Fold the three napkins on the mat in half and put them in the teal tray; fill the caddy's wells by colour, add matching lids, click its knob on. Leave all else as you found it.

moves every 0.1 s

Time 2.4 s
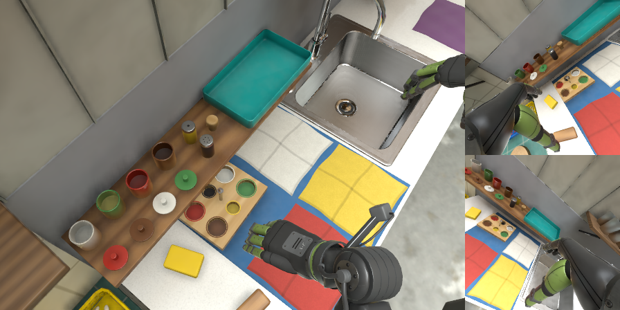C561 R599639353500600500421500561096t515488623i521606624m504606625r487607622l472604602e669647333 L526666292501600500579499438096t515512623i521394624m504394625r487393622l472396602e540657210

R501483499e500483500 L501482499e500483501
R501477499e498479499 L501476499e501479501
R501473498e495477498 L501474499e502478502
R500476498e497478498 L501477498e501479501
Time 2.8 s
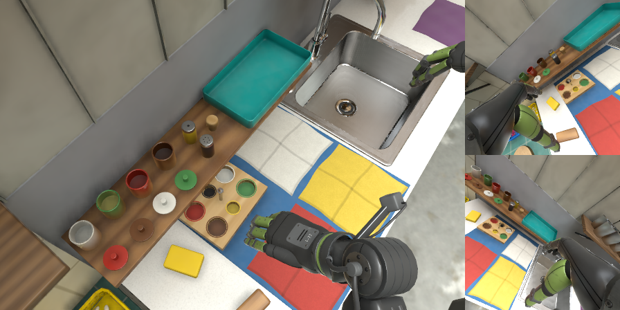C561 R599629353500600500421500561096t515488623i521606624m504606625r487607622l472604602e668638332 L526656293501600500579500438096t515512623i521394624m504394625r487393622l472396602e541648211

R500478499e497481501 L500478498e500480501
R501478499e498481502 L500479499e500480501
R501480499e501479500 L500480499e500480500
R501479498e501479500 L501479498e500480500
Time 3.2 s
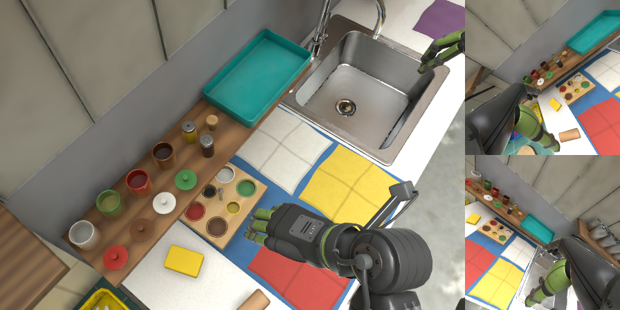C561 R599620353500600500421500561096t515488623i521606624m504606625r487607622l472604602e668629332 L526647293501600500579499438096t515512623i521394624m504394625r487393622l472396602e541639211

R501479498e501479500 L501479498e499480500
R501479499e501479500 L501479498e499480500
R501480499e501480501 L500481498e499480500
R500484498e504482503 L500485499e498482498
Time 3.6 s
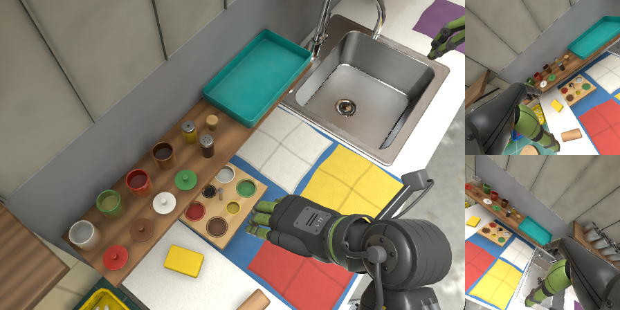C561 R599612353500600500421500562096t515488623i521606624m504606625r487607622l472604602e668620332 L526639292501600500579499438096t515512623i521394624m504394625r487393622l472396602e541630211

R500491498e503489503 L500491499e498489499
hold
L501499498
hold
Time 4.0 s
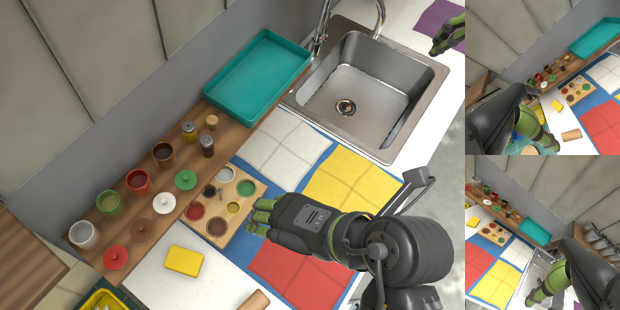C561 R599611353500600500421500562096t515488623i521606624m504606625r487607622l472604602e670618333 L526638293501600500579499438096t515512623i521394624m504394625r487393622l472396602e540627210

hold
hold
R501499498
R503499500
R506500502500502501500 L501499499
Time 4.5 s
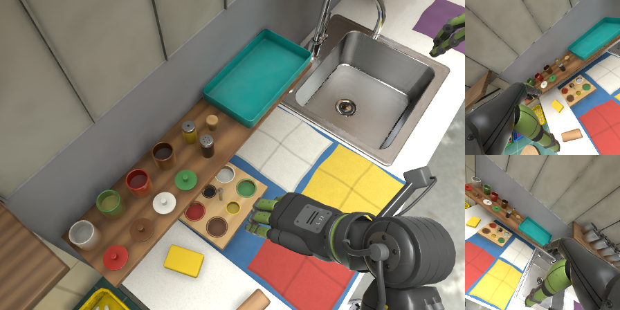C561 R599611353500600500421500561096t515488623i521606624m504606625r487607622l472604602e670618333 L526638292501600500579499438096t515512623i521394624m504394625r487393622l472396602e540627210

R510500504500503502500
R514501507500503503500
R518503509499504503500e518505503
R521505511499505503500e522506503
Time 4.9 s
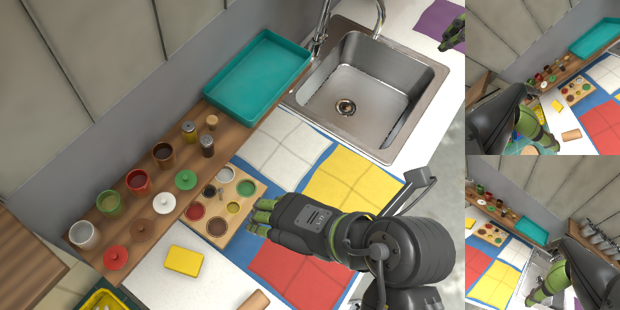C561 R605612357497600499425498566096t515488623i521606624m504606625r487607622l472604602e676620334 L526638293501600500579499438096t515512623i521394624m504394625r487393622l472396602e540627210

R522507511498505504500e525510505
R524511512497505505500e527513506
R525514513497505506500e530517506
R526518513496505506500e531520507
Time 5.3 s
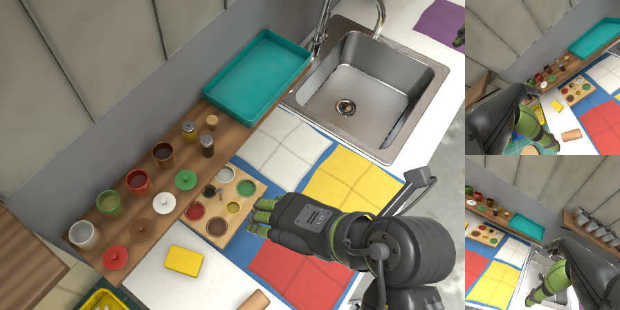C561 R615617363489599496430495571096t515488623i521606624m504606625r487607622l472604602e689625337 L526638293501600500579499438096t515512623i521394624m504394625r487393622l472396602e540627210

R526522512495504506500e531524508
R523527510494504506500e531529508
R520532507493503507500e530533509
R515536503492501508500e529538509
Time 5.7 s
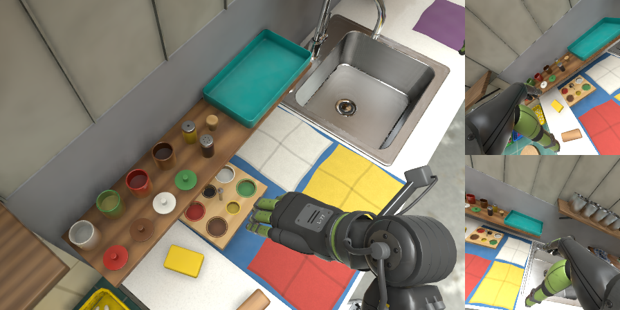C561 R624627368480597489435495576096t515488623i521606624m504606625r487607622l472604602e703638341 L526638293501600500579499438096t515512623i521394624m504394625r487393622l472396602e540627210

R510540498490500508500e525542510
R504543494488500509500e520546511
R498544494486502510500e514548512
R493544497482508510500e508551513
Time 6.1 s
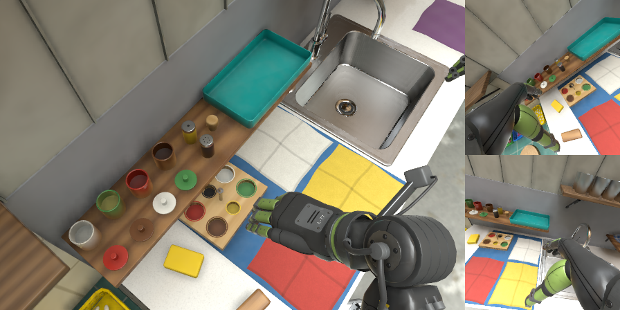C561 R627646367466590474436498577096t515488623i521606624m504606625r487607622l472604602e712659345 L526638293501600500579499438096t515512623i521394624m504394625r487393622l472396602e540627210

R488541501478515510500e501550513
R484538504476519509500
R480534504475520509500
R476531502475520509500e487542510
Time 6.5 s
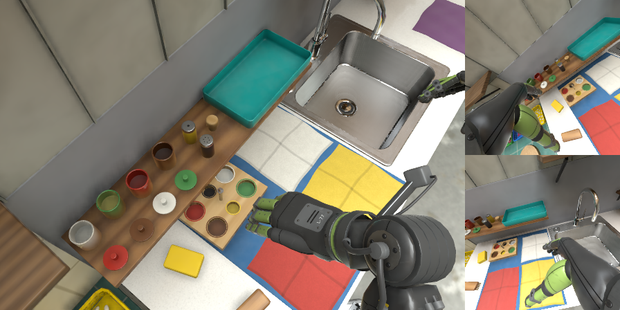C561 R620664368445571456455518587096t515488623i521606624m504606625r487607622l472604602e710680351 L526638293501600500579499438096t515512623i521394624m504394625r487393622l472396602e540627210

R472529499475519508500e482543510
R466530493476517507500e473543511
R460537488481513504500e467543510
R459542484492504498500e466535508
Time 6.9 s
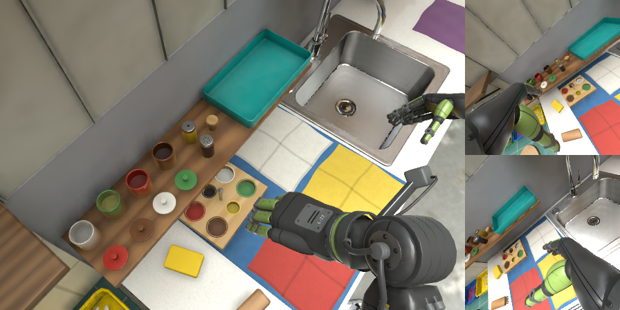C561 R603680366425545452476549584096t515488623i521606624m504606625r487607622l472604602e699699355 L526638293501600500579500438096t515512623i521394624m504394625r487393622l472396602e540627210

R463545481503495492500e467525507
R469544479511489489500e470517506
R473542476514486488500e470514505
R475538475515485488500
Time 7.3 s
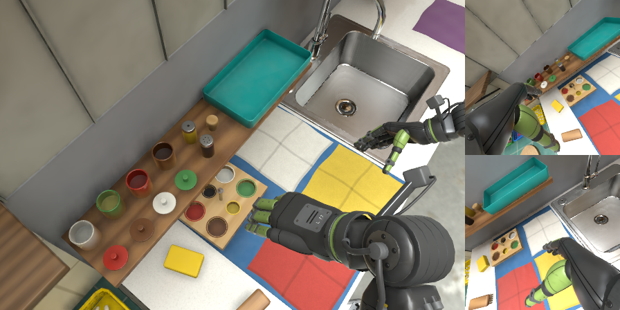C561 R589701357440561449471543586096t515488623i521606624m504606625r487607622l472604602e685708358 L526638293501600500579499438096t515512623i521394624m504394625r487393622l472396602e540627210

R476534473516484489500
R478530473516484490500
R480526472516484492500e472504502
R482522473516485493500e475501502
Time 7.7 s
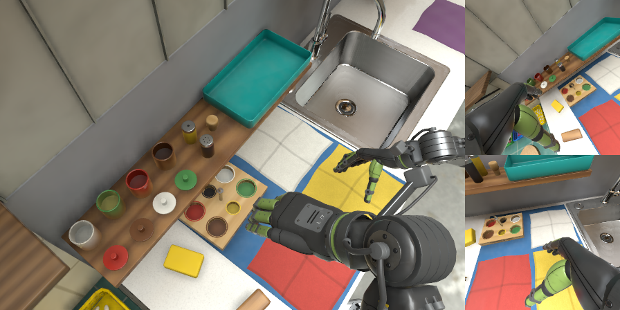C561 R579716346463581454455528585096t515488623i521606624m504606625r487607622l472604602e672711359 L526638293501600500579499438096t515512623i521394624m504394625r487393622l472396602e541627210

R485519474516485493500e473501501
R487516475515485493500e474501500
R488514477514486494500e476500500
R490512479514488495500e478499500
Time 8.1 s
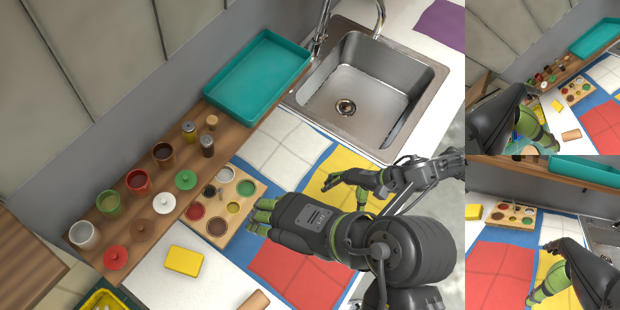C561 R574724336481593468439514578096t515488623i521606624m504606625r487607622l472604602e661711359 L526637293501600500579500438096t515512623i521394624m504394625r487393622l472396602e540627210

R492510482513489496500e481499499
R494507484511490497500e484498499
R495505486510491497500e486497500
R496504488509492498500e487498499
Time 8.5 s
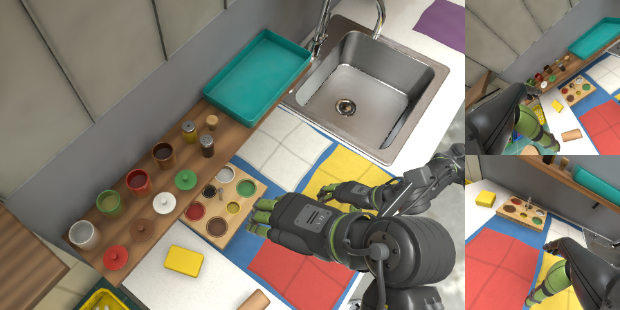C561 R571728330490598483428505569096t515488623i521606624m504606625r487607622l472604602e653710359 L526638293501600500579499438096t515512623i521394624m504394625r487393622l472396602e540627210

R497503490507494499500e490498499
R498503492505496499500
R499501495504497499500
R500500497502498499500
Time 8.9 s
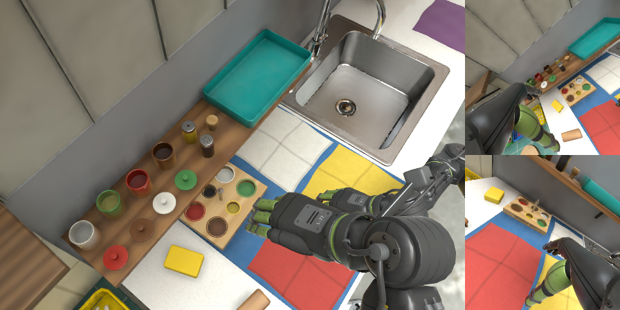C561 R570730327493599491423500564096t515488623i521606624m504606625r487607622l472604602e650710359 L526638292501600500579499438096t515512623i521394624m504394625r487393622l472396602e541627210

hold
hold
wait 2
R502498499
hold
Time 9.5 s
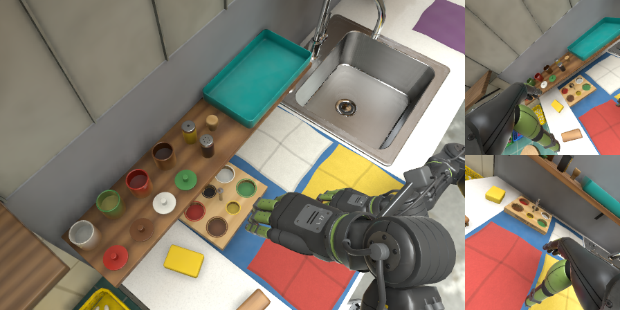C561 R570730327493599491422500563096t515488623i521606624m504606625r487607622l472604602e649710359 L526638293501600500579499438096t515512623i521394624m504394625r487393622l472396602e541627210

hold
Rt500501500i500499500m500499500r500499500l500499500 L501500498t500499500i500501500m500501500r500501500l500501500
R500500499t500504501i500498501r500498500l500499501 L502507498t500496501i500502501r500502500l500501501
R500501499t500514503i500492502m500494500r500497500l500498501 L502515498t500486503i500508502m500506500r500503500l500502501
R501503498t500501501i500498501m500497500 L503521498t500499501i500502501m500503500
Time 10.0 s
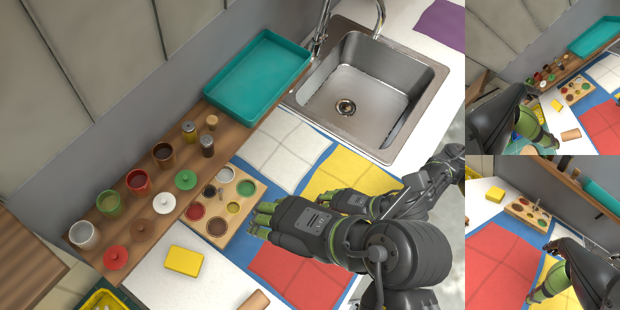C561 R570730327493599491422500563095t515493624i521602625m504604625r488604622l472603603e650710359 L526641292501600500579500438095t515507624i521398625m504396625r488395622l472397603e539629209

R501504498t500499500i500498500m500497500r500497500l500498501 L503524498501500499500t500501500i500502500m500503500r500503500l500502501
R501504499t500496499l500498501 L504528498t500504499l500502501
R501504499t500501500i500499500m500499500r500497500 L505531498t500499500i500501500m500501500r500504500e490511490
R501504499t500509502i500497501m500498500l500498501 L505534497501500500500t500491502i500503501m500502500l500502501e490512490
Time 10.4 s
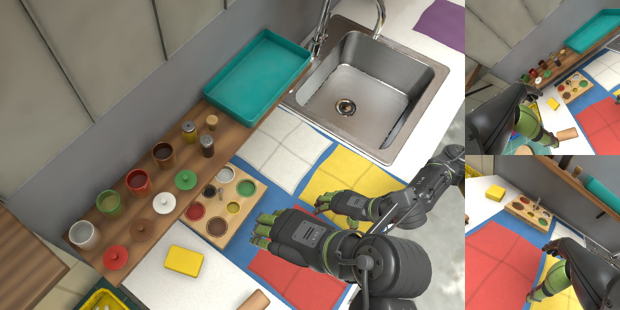C561 R570732327493599491422500563093t515493624i521600625m504601625r488602622l472601604e650711358 L527652292502600501579499438093t515507624i521400625m504399625r488398622l472399604e534633205

R501505499t500503500i500497500m500496500r500496500l500501500 L505536497t500497500i500503500m500504500r500504500l500499500e489514491
R501506499t500511502i500494501l500498501 L505539498501500499500t500489502i500506501r500502500l500502501e489515493
R500506500t500500499i500498499m500496500r500496500l500501500 L505540498t500500499i500502499m500504500r500503500l500499500
R500506500t500505500i500498500l500496502 L505542498501501499500t500495500i500502500l500504502
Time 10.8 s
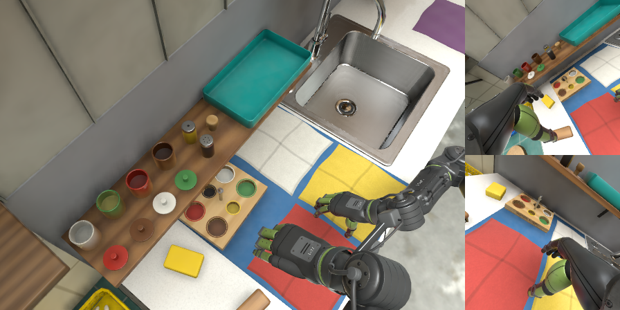C561 R570735327493599491422500563079t515502626i521595626m504597625r488597622l472599605e651712358 L530671291502600503579500438079t515498626i521405626m504403625r488403622l472401605e530640201

R501506499t500517500i500492501m500494500r500497500l500496502 L506543497501501499500t500484500i500508501m500506500r500504500l500504502
R501506499t500499500i500499500m500499500 L506544497501500499500t500501500i500501500m500501500
R501506498t500509500i500493500m500495500r500497500l501496502 L506544498501500499500t500491500i500507500m500505500r500503500l501504502e492516498
R501506499t500492498i500502499m500498500l501498501 L506544498501500499500t500508498i500498499m500502500r500502500l500502501e493515499
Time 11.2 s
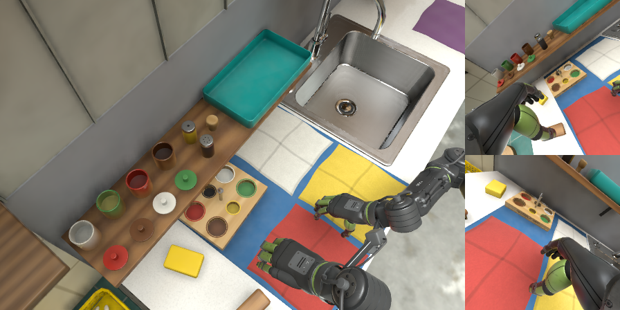C561 R570738327493599491422500563069t515508626i521590626m504593625r488594622l472595607e652714358 L532691291504600504578500438069t515493626i521410626m504407625r488407621l472405607e525648199

R501506499t500501499i500501500m500497500r500496500l500497501 L506544497501500499500t500499499i500499500m500503500r500503500l500503501e492518500
R501506499t501515498i500492500m500493500l500498501 L506544497t501484498i500508500m500507500l500502501e492520502
R501507499t500502500i500499500m500498500r500496500l500497501 L506543498501500500500t500498500i500501500m500502500r500504500l500503501e492520503
R501507499t500513499i500492500m500494500 L506543498502500499500t500487498i500508499m500506499e493520503
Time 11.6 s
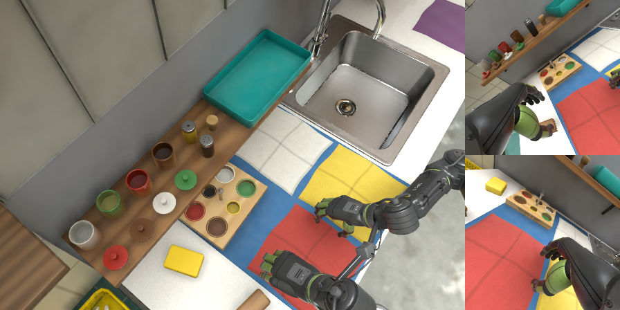C561 R570742327493599491422500563055t516517625i521585626m504587625r488590622l472592608e654715357 L535711290505600505578500438054t516483625i521415626m504413625r488410621l472408608e522656200

R500505500t499491500i500501499m500499500r500497500l500497501 L506541498t499509500i500499499m500501500r500504500l500503501
R501505499 L505539497
R501505499t500492500i500500499m500499500r500497500 L505537498501501500500t500508500i500499500m500501500r500503500l500501500
R501505499i500499500 L505534498i500501500
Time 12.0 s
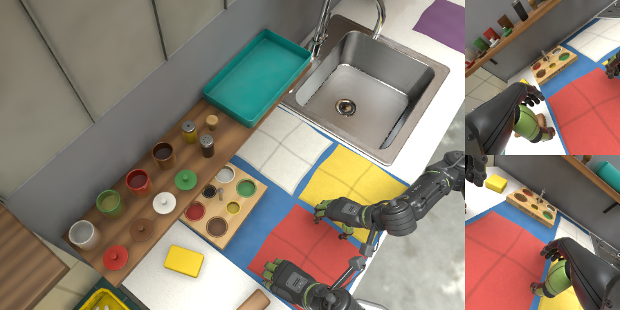C561 R570745327493599491422500563061t515509625i521585625m504585625r488586622l472589609e655716357 L537729289506600507578500437061t515491625i521415625m504415625r488414621l472411609e519665202

R501505499t500499500m499500500r500496500l500496500 L505532498i500501500m499500500r500503500l500504500e497517506
R501504499t500509499i500495500m500498499 L504529498501500499500t500491500i500505500m500502500e498514504
R501503500t500504500i500496500m500496500r500496500 L504526498t500496500i500504500m500504500r500504500l500505500
R501502499t500502500i500498500m500499500l500498500 L503522498t500488499i500507500l500502500
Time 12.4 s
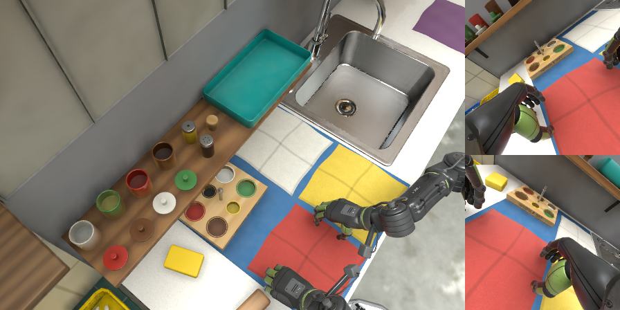C561 R570747327493599491422500563052t515514624i521581625m504583625r488582622l472585609e655717356 L539743289507599508578499437053t515485624i521419625m504417625r488417621l472416609e518672204

R500502499t501512499i500493500m500495500 L502517499501500500500t500501500i500501500
Rt500499500i500499500m500498500 L502509499
Rt500497500i500501500m500499500
L501499499
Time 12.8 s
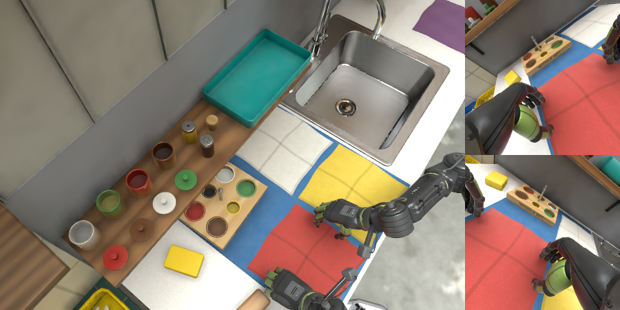C561 R570748327493599491422500563046t515518624i521578625m504580625r488581622l472583609e655718356 L539748289507599509578500437050t515485624i521420625m504419625r488419621l472417609e518676205

Lt500501500
hold
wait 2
L501498499
hold
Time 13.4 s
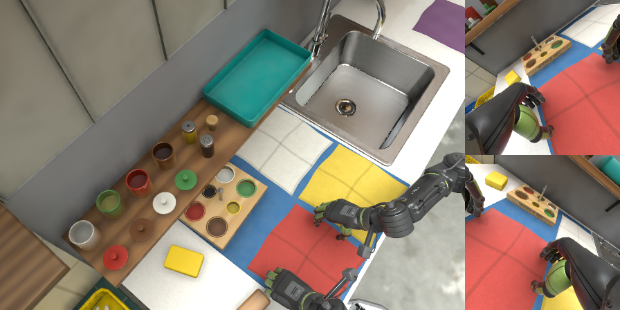C561 R570748327493599491422500563052t515513624i521580625m504580625r488581622l472583609e655718356 L539747288507599509578500437052t515486624i521420625m504419625r488419621l472417609e518676204

hold
hold
R501501499 L502501500500500501500
R500504498501500501500 L503504502
R500507497502500501500 L505507503500500502500
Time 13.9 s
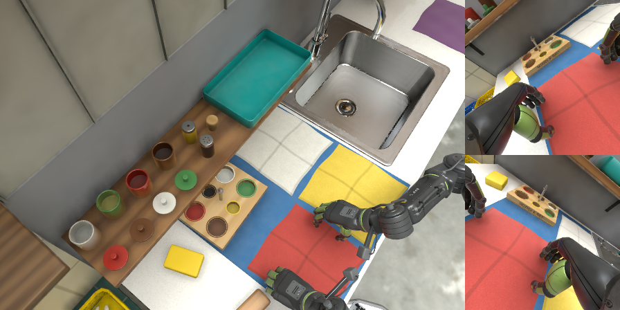C561 R570749326493599492422499563052t515513624i521580625m504580625r488581622l472583609e655718356 L540748289506599509578501437052t515486624i521420625m504419625r488419621l472417609e518677206

R500509496502500500500 L506509503
R500509497502500500500 L506509502500500502500
R500509498 L504508502
R500507498 L502507501
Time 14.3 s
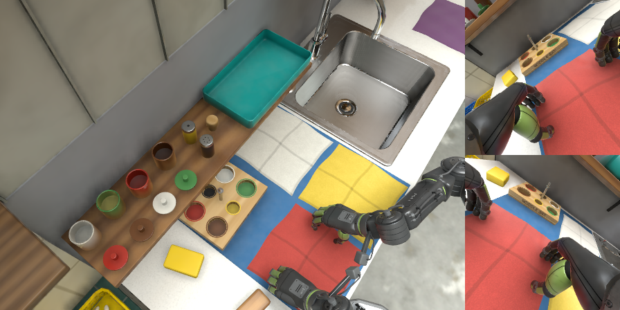C561 R570754325493600494422498563052t515513624i521580625m504580625r488581622l472583609e655721355 L542753290504600508578502437052t515486624i521420625m504419625r488419621l472417609e518680210

R501505499 L501506500
R501504499 L500505499
R501504500 L500504499
R500503499 L500503499
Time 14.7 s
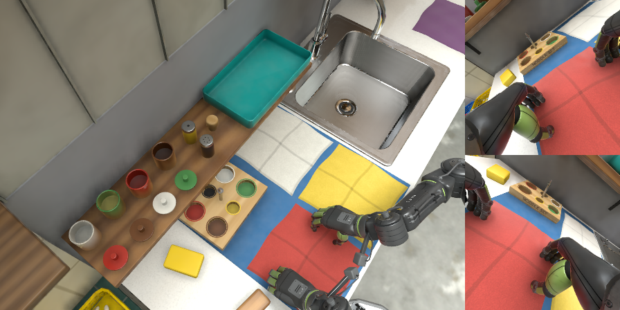C561 R570756325493600494422498563052t515513624i521580625m504580625r488581622l472583609e656722354 L542755290504600509578502437052t515486624i521420625m504419625r488419621l472417609e518682210

hold
R501500499 L501500499
hold
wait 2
R501501500 L501500499
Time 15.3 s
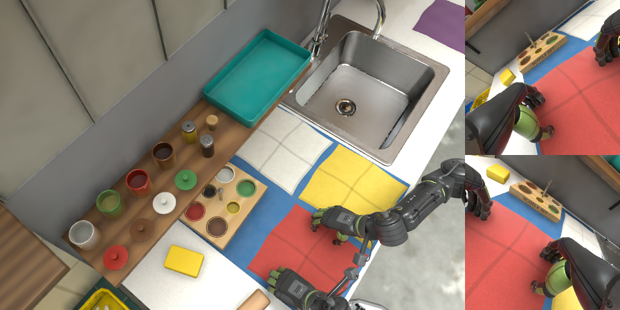C561 R570756325493600494422498563052t515513624i521580625m504580625r488581622l472583609e656722354 L542756290504600509578503437052t515486624i521420625m504419625r488419621l472417609e518682210

R501502499 L501501499
R501503499
Rt501500500
hold
R501503499501500501500
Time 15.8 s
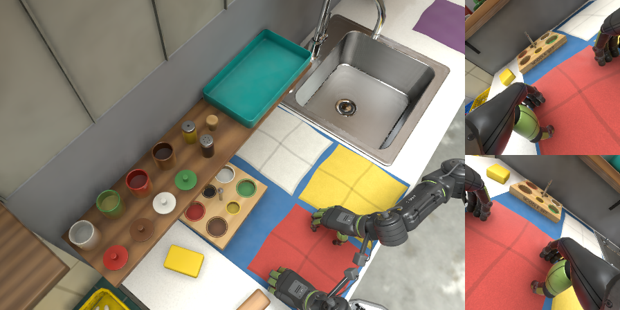C561 R570756325493600494422498563052t515513624i521580625m504581625r488581622l472583609e656722354 L542756290504600509578502437052t515486624i521420625m504419625r488419621l472417609e518682210

Lt500501500
hold
R501503500500500500500t501501500r500497500l500496500 Lt500500501r500503500l500504500
Rt501508500i500496500m500498500r500494500l500494500 Lt500493500i500504500m500501500r500506500l500506500
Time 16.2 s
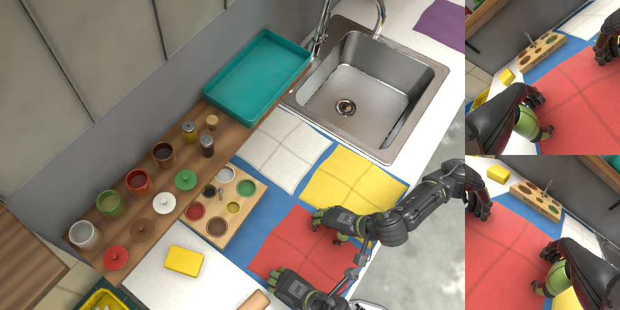C561 R570756325492600494422498563052t515513624i521580625m504581625r488580622l472582609e656722354 L542756290504600509578502437052t515486624i521420625m504419625r488420622l472418609e518682210

Rt501518498i500491499m500495500 Lt500498500i500502500m500502500r500501500l500501500
Rt502529495i500486498m500492499 Lt501490499i500505500m500503500r500503500l500503500
Rt503533491i500485497m500491498r500497500l500497500 Lt500498500i500502500m500504500r499500500l501500500
R500502499t499490502i500505501m500499501r500501500l500501500 Lt501491499i500505500m500501500r500504500l500504500
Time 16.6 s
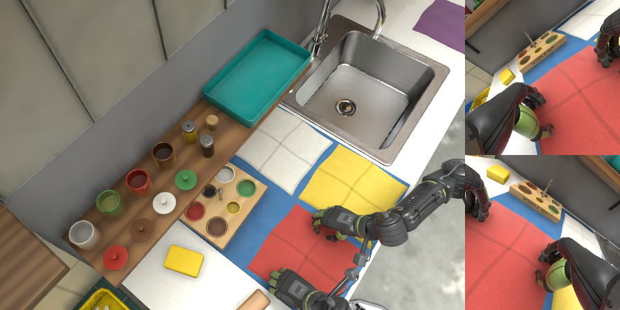C561 R570756326492600495422497563023t516534621i521568624m504576624r488575622l472577609e656722354 L542756290504600508578502437046t515484625i521424625m504422625r488423622l472422609e519682210

Lt500499500i500501500r500501500l500501500
R502501498 Li500499500m500501500r500499500l500499500
Rt499488501
Rt499488501m500502501
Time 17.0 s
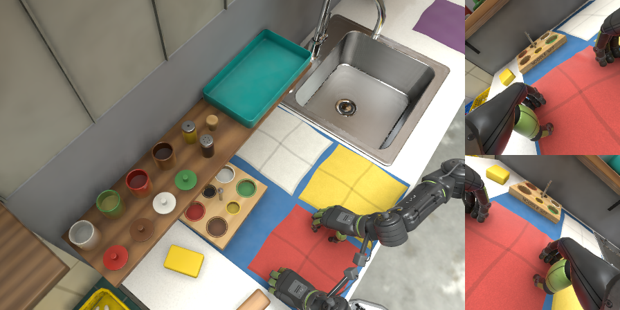C561 R569756326492600495422497563034t516526624i521575625m504575625r488576622l472578609e656722354 L542756290504600508578502437043t515482624i521425625m504423625r488424622l472422609e518682210

R501499499500500500500t499488501m500503501 L501499499
Rt499488501
Rt500491501
Rt500494500m500501500
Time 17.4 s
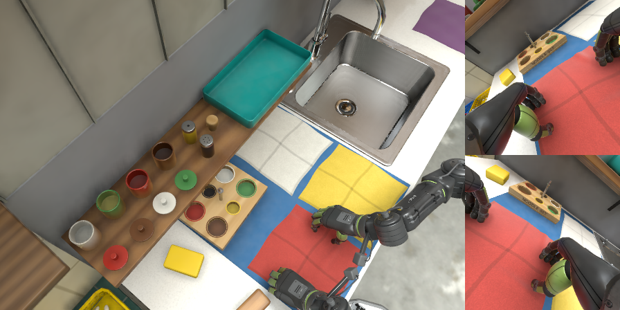C561 R569756326492600495422497563047t515514624i521576625m504577626r488576622l472578609e656722354 L542756290504600509578502437043t515482624i521424625m504424625r487423622l472422609e518682210

R501500499
Rm500500499 Lt499501500
R501501499t500498500 L500501500
R501502499t500499500m500499500 L500502500t499500500m500499500r500503500l500503500
Rt500500501 Lt500493499i500503499m500501500r500506500l500506500
R501502499 Lt500498500i500502500m500502500r500502500l500501500
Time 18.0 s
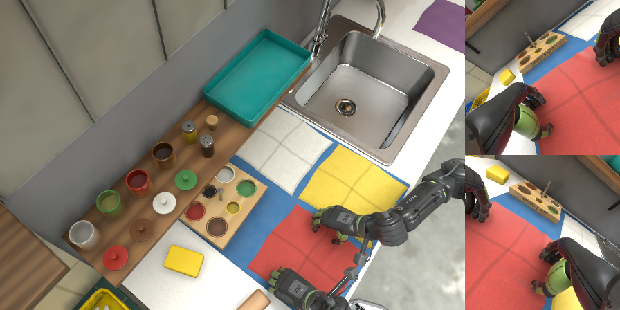C561 R569756326492600495422497563046t515515624i521576625m504576625r488576622l472578609e656722354 L542756291504600509578502437042t515482624i521425625m504424625r487426622l472425609e518683210

Rt500500501 Lt501491499i500505500r500503500l500503500
Rt500501500 Lt500499500i500500501r500498500l500498500
Li500499500
hold
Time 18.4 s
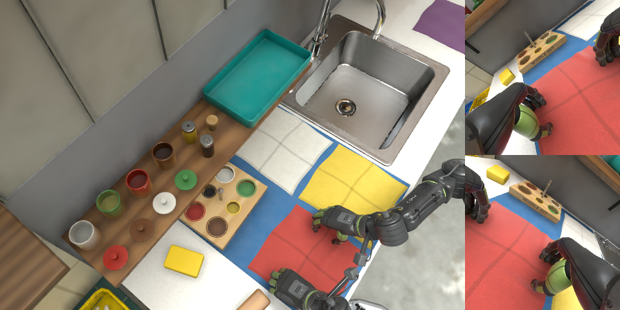C561 R570756326492600495422497563045t515516625i521576625m504576625r488576622l472578609e656722354 L542756290504600508578502437039t515481624i521428626m504426625r487427622l472425609e519683210

Rt500501500
Rt500502500
R500502499501500500500 Lt501498500
hold
